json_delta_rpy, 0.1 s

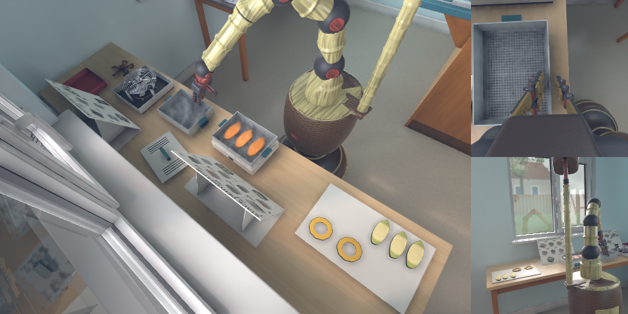R 486 -419 812, 7 -40 -91, -98 -18 1, 26. Base. Camera 851 485 1780, -25 -45 -86, -76 64 -11

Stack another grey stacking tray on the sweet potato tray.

{"arm": {"position": {"x": 0.0, "y": -0.1, "z": -0.7}}}
